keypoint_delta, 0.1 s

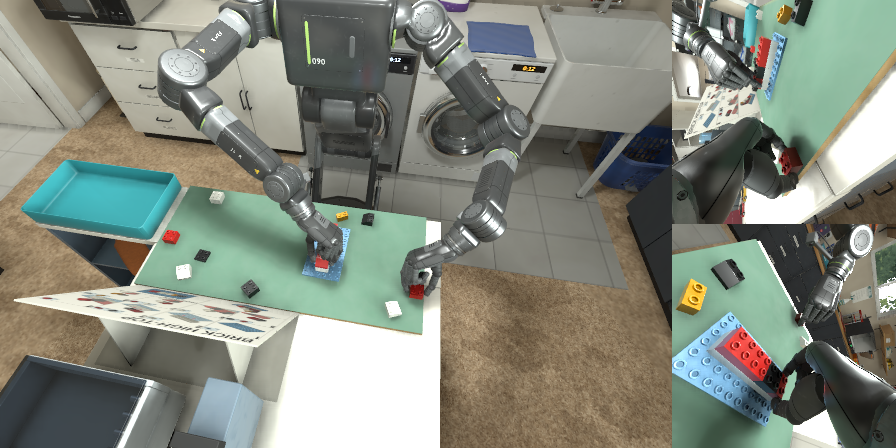R -39 730 412, -11 91 -39, 97 2 -24, 18, tips 13 22 124, 15 65 125, 7 45 63, -10 43 56, -22 41 51. L 185 751 342, -12 81 -57, 98 0 -20, 20, tips 15 -22 125, 15 -70 126, 6 -43 74, -10 -40 66, -21 -39 59. Base. Camera 781, -1 81 58, 100 1 0

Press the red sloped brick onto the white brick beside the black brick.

R499500501496501500505501498t500499500i500501500m500500500r500500500l500500500 L500500500494500501507500499t500495500i500505500m500500500r500500500l500500500 B500500500
